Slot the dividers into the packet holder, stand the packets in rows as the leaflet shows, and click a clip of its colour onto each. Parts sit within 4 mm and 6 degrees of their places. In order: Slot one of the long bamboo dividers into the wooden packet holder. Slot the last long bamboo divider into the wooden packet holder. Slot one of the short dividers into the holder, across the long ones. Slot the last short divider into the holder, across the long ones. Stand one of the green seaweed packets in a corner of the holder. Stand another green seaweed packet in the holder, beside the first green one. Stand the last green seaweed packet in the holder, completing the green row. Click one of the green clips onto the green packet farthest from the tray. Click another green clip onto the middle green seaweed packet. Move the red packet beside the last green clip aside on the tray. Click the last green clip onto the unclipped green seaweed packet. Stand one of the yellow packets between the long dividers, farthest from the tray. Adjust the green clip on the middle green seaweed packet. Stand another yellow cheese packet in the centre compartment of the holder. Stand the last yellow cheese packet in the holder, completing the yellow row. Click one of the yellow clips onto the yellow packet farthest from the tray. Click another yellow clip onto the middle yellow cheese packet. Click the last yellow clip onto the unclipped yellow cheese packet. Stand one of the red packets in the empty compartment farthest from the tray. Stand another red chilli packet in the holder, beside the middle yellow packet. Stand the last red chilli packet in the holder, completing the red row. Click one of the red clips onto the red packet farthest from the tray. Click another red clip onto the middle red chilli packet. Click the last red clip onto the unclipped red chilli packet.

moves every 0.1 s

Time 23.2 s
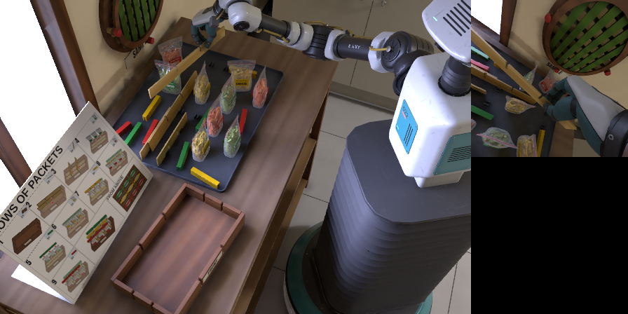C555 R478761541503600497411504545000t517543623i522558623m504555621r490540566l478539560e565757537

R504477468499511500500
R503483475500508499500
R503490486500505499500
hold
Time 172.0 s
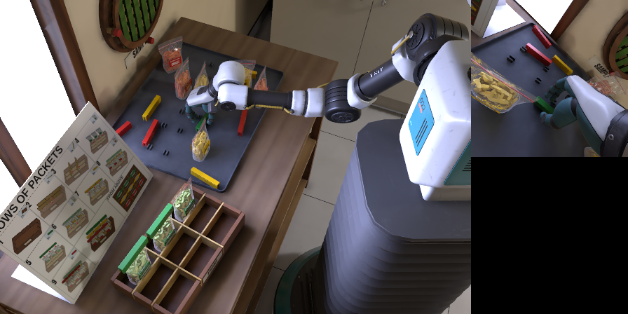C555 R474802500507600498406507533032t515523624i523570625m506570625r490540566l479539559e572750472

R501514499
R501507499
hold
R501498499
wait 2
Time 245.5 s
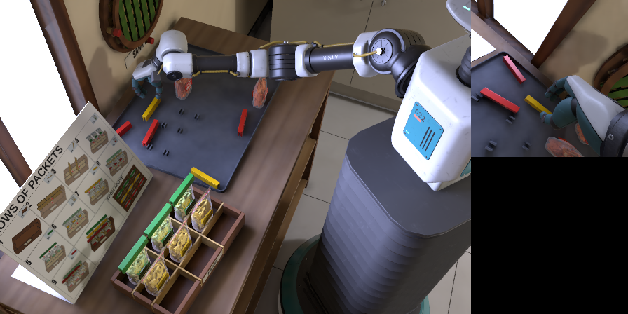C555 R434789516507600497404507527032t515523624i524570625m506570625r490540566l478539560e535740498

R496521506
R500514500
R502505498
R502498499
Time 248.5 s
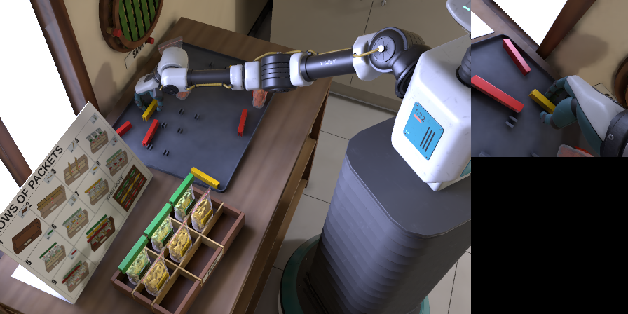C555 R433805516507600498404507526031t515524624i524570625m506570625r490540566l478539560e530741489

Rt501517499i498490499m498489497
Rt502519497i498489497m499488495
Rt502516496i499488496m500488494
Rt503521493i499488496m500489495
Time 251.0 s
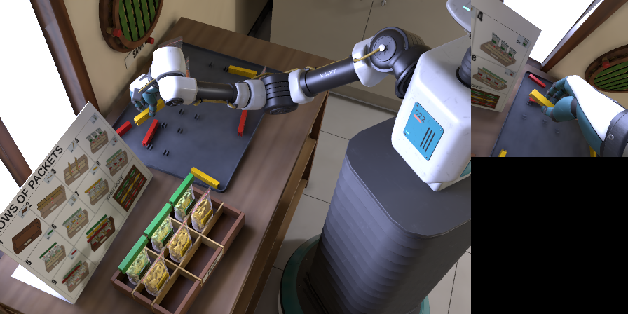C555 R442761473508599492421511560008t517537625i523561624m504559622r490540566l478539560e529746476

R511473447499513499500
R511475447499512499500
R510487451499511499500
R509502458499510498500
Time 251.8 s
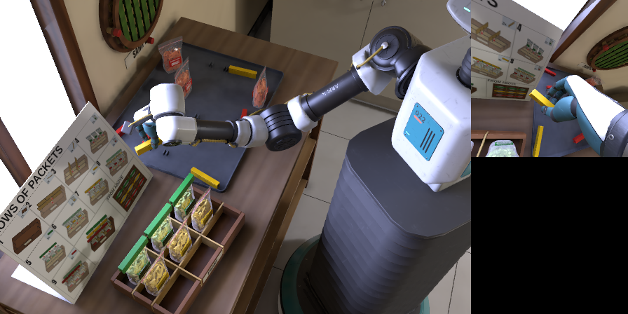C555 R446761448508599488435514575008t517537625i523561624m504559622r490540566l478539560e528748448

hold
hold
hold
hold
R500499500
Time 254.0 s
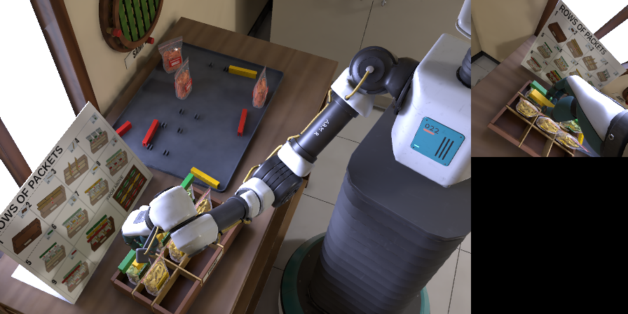C555 R451761370512599493409514538008t517537625i523561624m504559622r490540566l478539560e525747407

hold
hold
hold
hold
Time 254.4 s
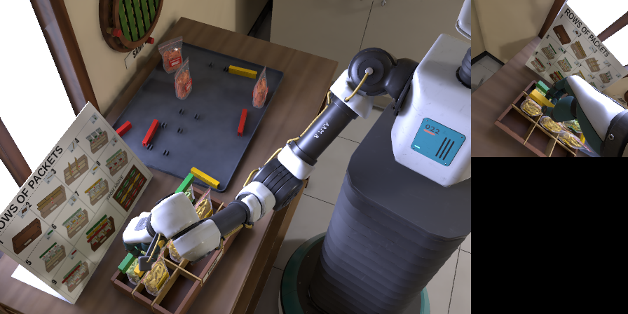C555 R451761368512599493408514537008t517537625i523561624m504559622r490540566l478539560e525747406

hold
hold
R502504501499500501500
R502510501498501501500
R502515502498501501500
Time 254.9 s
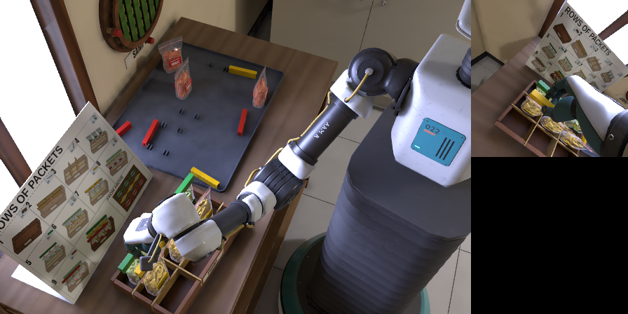C555 R452763368512599492408514537008t517537625i523561624m504559622r490540566l478539560e526749407

R502514501497500502500
R502513501498500501500
R502512500
R502513500
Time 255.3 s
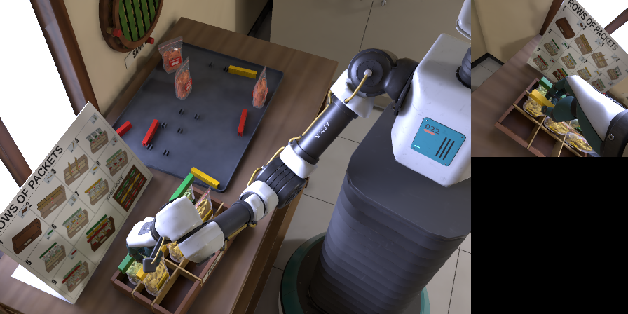C555 R452769369511599489408514537008t517537625i523561624m504559622r490540566l478539560e527752410

R502515500
R501516500
R501516500
R502513500
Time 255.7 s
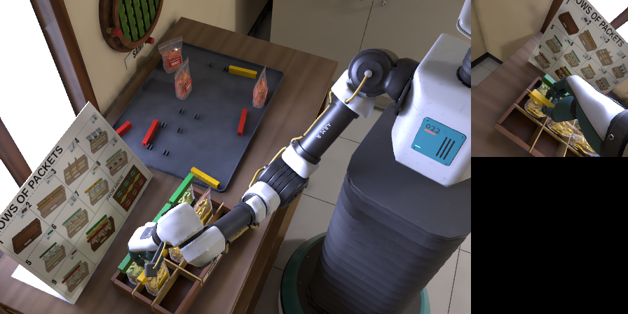C555 R451774368510599489408513537007t517537625i523561623m504558621r490540566l478539560e528753411

hold
R502511500501500499500
R502510500
R502504500
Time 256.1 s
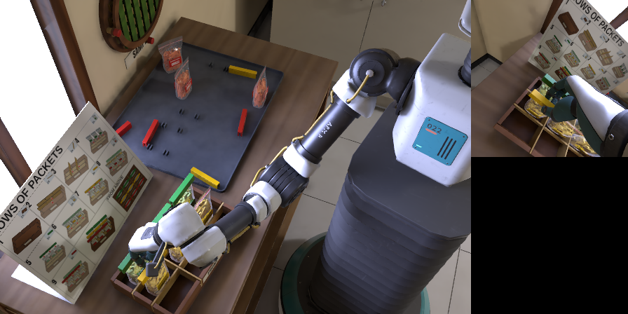C555 R451775368509599489408513537007t517537625i523561623m504558621r490540566l478539560e529753411

R502498500
R502493500
R502488500
R502488500
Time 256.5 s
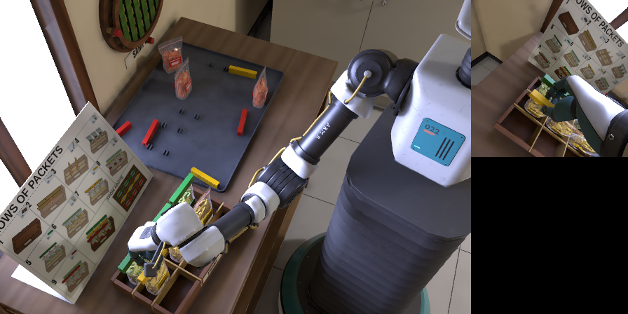C555 R451773368511599490408514537008t517537625i523561624m504558621r490540566l478539560e528753411

hold
hold
hold
hold
R501500500
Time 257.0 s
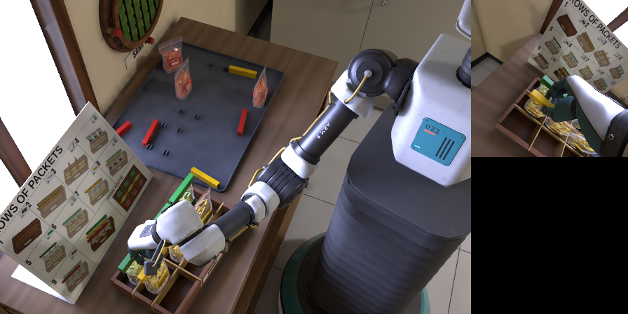C555 R452772368510599489408514537008t517537625i523561624m504558621r490540566l478539560e528753411

R501502500499500501500
R501504500
R501505500
R501503500
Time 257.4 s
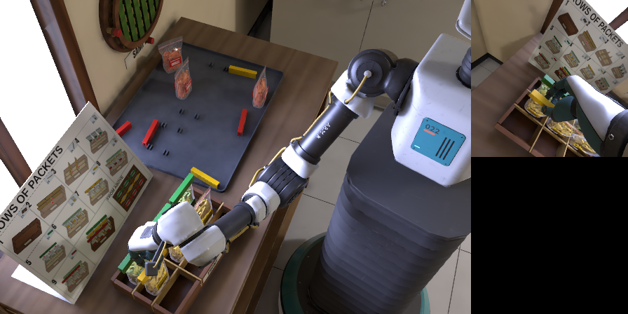C555 R451774368510599489408513537008t517537625i523561624m504558621r490540566l478539560e528753411

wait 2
Rt500514495i499494498m500494497
Rt500501500i500499500m500499500
Rt500498500i500502500m500502500
Rt500496500i500504500m500504500
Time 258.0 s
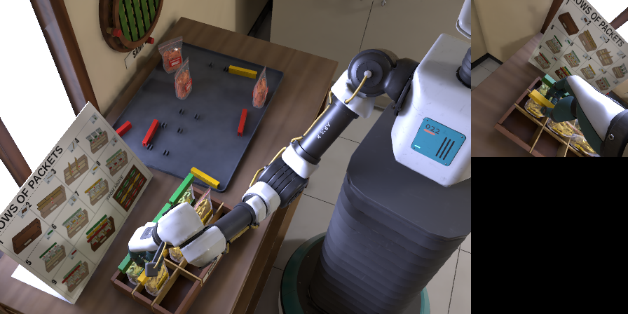C555 R451774368510599489408513537012t518534625i523563624m504560622r490540566l478539560e529754411

Rt499486499i500511501m500512502
R501497500t498486499i501513501m501513503
R501486500t498491499i501508501m501508503
R501474500t499498500i500500501m502503502
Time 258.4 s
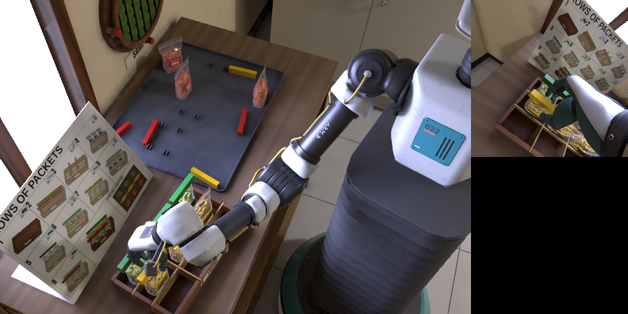C555 R451772368510599489408513537037t516522624i524575625m504572625r490540566l478539560e528753411

R501467500t499501500i500496501
R502471501i500496500m502498500
R502481501m501498500
hold
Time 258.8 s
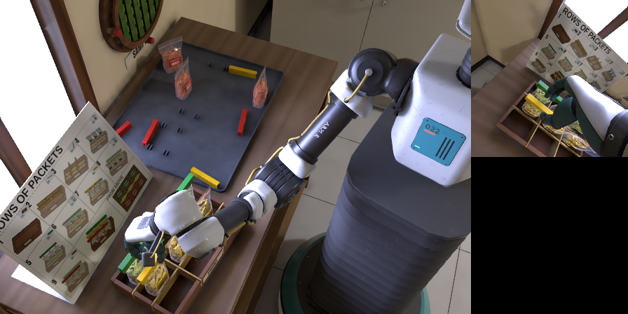C555 R452763369510599489408513537033t515523624i524570625m506571625r490540566l478539560e526750409

R501497500
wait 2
B500500498
B500500493
B500500485
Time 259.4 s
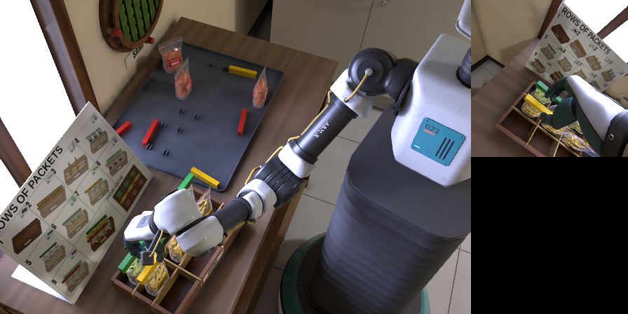C555 R451762370510599489408513538032t515523624i524570625m506570625r490540566l478539560e525750409

B500500476
B500500467
B500500459
B500500451
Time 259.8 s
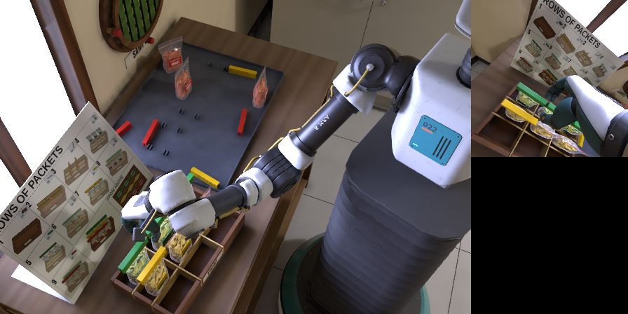C555 R447762384508599488412513546032t515523624i524570625m506570625r490540566l478539560e525750417

B500500444
B500500438
B500500432
B500500427
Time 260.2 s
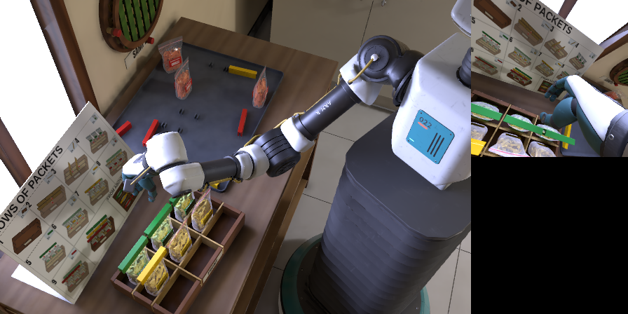C555 R444762414506599486421513560032t515523624i524570625m506570625r490540566l478539560e526750433

B500500422
B500500419
B500500416
B500500415
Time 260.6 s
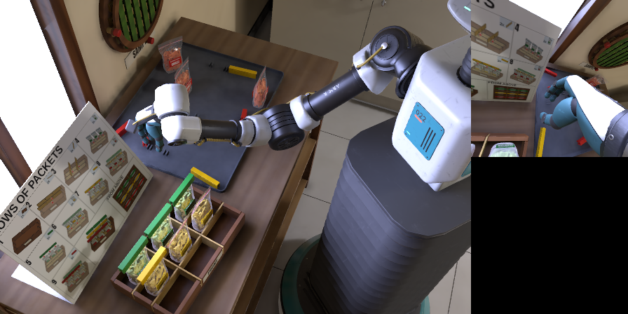C555 R446762448503599485435513575032t515523624i524570625m506570625r490540566l478539560e532750453

B500500413
B500500412
B500500413
B500500415
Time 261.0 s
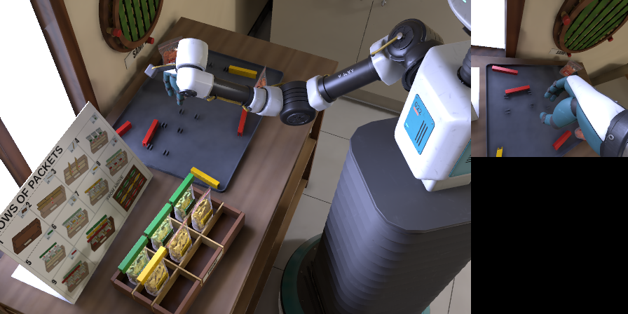C555 R461762494499599485458513590032t515523624i524570625m506570625r490540566l478539560e543750473

B500500418
B500500422
B500500426
B501500429
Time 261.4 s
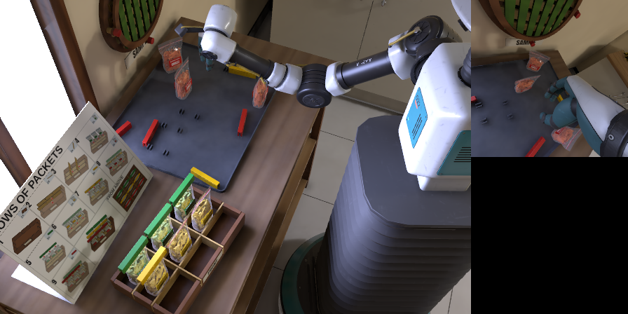C555 R482762527496599486480513597032t515523624i524570625m506570625r490540566l478539560e557750487

B501500436
B500500441
B500500448
B500500457
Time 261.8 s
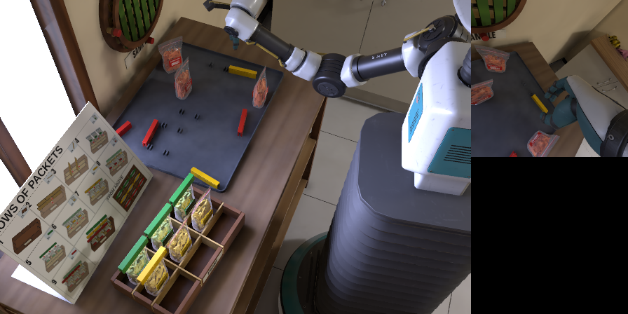C555 R502762548493599487497513599032t515523624i524570625m506570625r490540566l478539560e569750496

B500500465
B500500472
B500500481
B500500490
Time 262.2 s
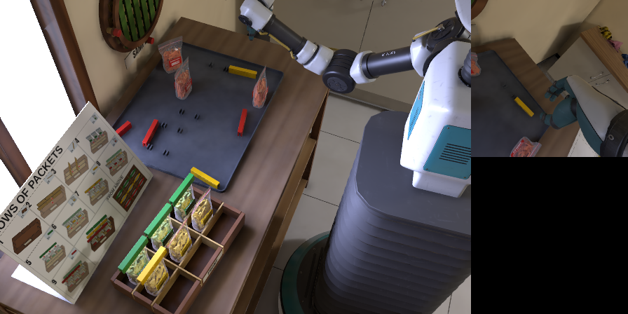C555 R513762557492599487505513599032t515523624i524570625m506570625r490540566l478539560e576750500

hold
hold
hold
R497509498501502499500
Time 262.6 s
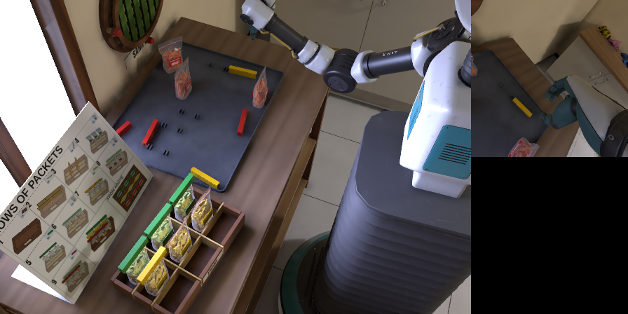C555 R514762558492599487506513599032t515523624i524570625m506570625r490540566l478539560e576750500

R493522497502503498500
R488537495502505497500
R486544495503506496500
R486547495503506496500
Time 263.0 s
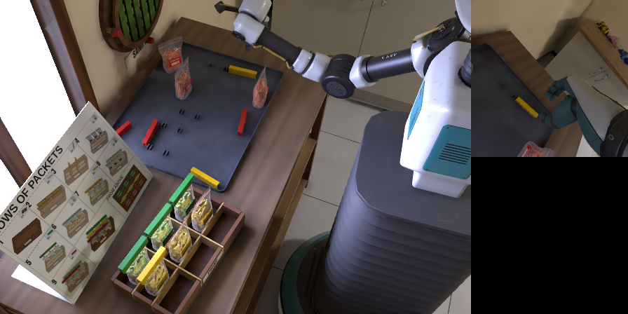C555 R510776557496599490513510599032t515523624i524570625m506570625r490540566l478539560e574750495

R489545496503505497500
R494538497502504499500
R498529498
R501515499
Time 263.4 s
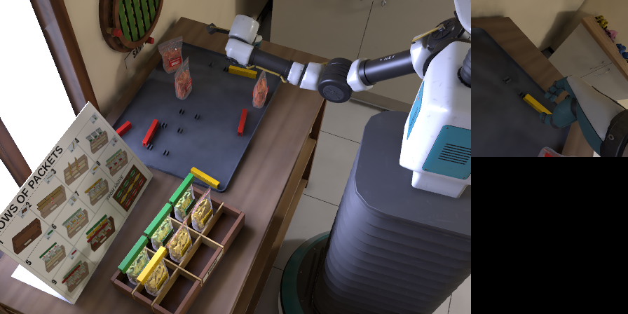C555 R507791556498600493518508598032t515523624i524570625m506570625r490540566l478539560e571750492

R501505499501500500500
hold
hold
hold
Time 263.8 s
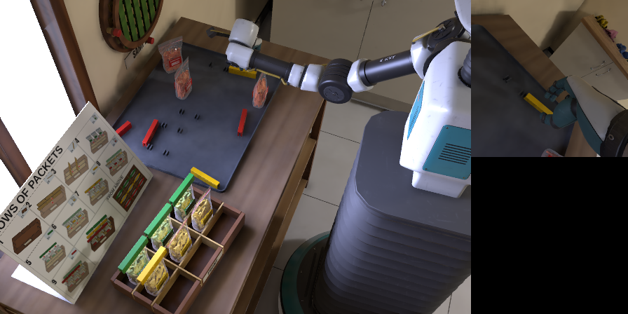C555 R507794556498600493518507598032t515523624i524570625m506570625r490540566l478539560e572751491

R501505499
R500512500
R501517499
R500516499
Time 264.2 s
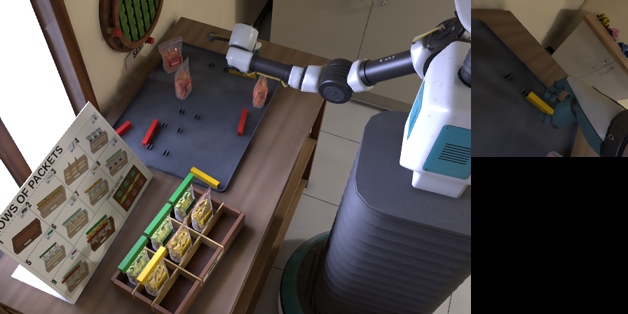C555 R507799556498600493518507598032t515523624i524570625m506570625r490540566l478539560e571750491

R501516498
R501513499
R501507499
hold
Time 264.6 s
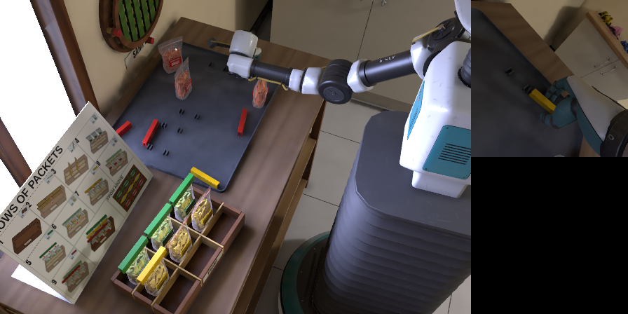C555 R507804556498600493518507598032t515523624i524570625m506570625r490540566l478539560e571751491

hold
R501498498
hold
Rt501514500i498494500m497493501
Rt502518499i498489498m498488496
Rt502519497i498489497m499487495
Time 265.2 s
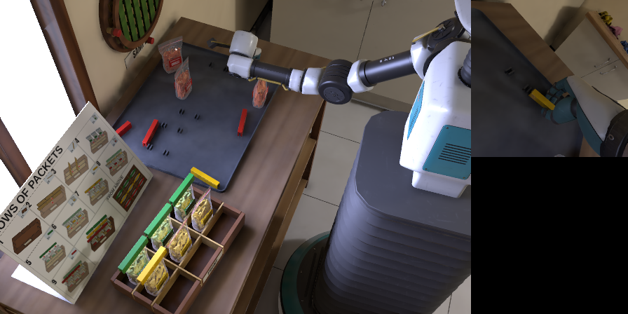C555 R507805556498600493518507598011t516536624i522563624m504562624r490540566l478539560e572751491

Rt502516496i499488496m500488494
Rt503523492i499489496m500489494
Rt503525491i500489496m500488494
Rt502526490i500488496m501489494
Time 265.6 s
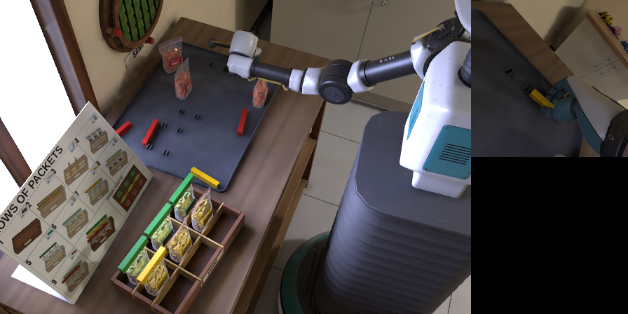C555 R507805556498600493518507598008t517537625i522561624m503558622r490540566l478539560e572751491

Rt501527489
hold
Ri498487495m501488493
hold
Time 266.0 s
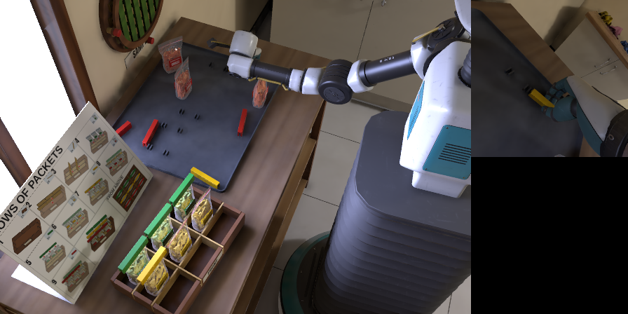C555 R507805556498600493518507598008t517537625i523561624m504559622r490540566l478539560e572751491

hold
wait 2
R501498500
hold
hold
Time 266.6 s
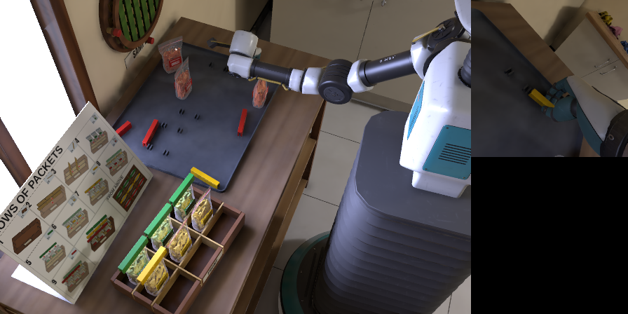C555 R507805556498600493518507598008t517537625i522561624m504559622r490540566l478539560e572751491

hold
R501489499
R500478499
R497466499500499501500
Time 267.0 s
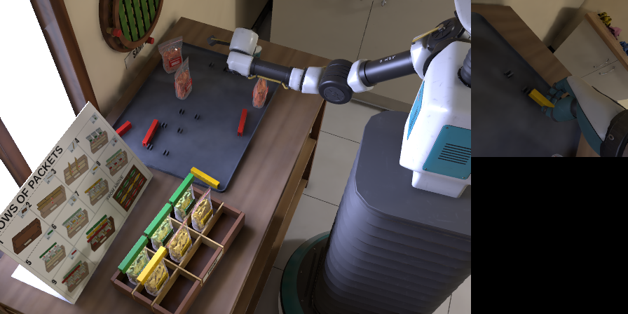C555 R507801557498600493518507598008t517537625i522561624m504559622r490540566l478539560e572751491

R492460498499498501500
R485456498498497501500
R478453498498496501500
R474452498498496501500
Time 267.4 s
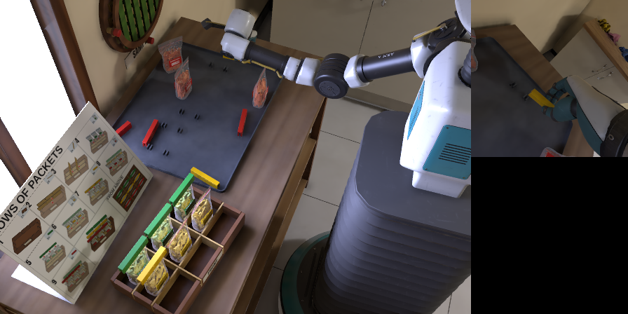C555 R501785556497600491514509599008t517537625i522561624m504559622r490540566l478539560e567745492

R474452498497496501500
R476454498497495501500
R479459498498495501500
R483466498499497501500
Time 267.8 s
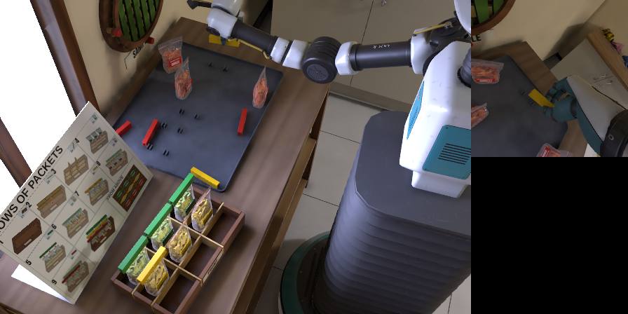C555 R491767556497599487508513599008t517537625i522561624m504559622r490540566l478539560e558732494

R486473498499498501500
R493484498
R498493499
hold
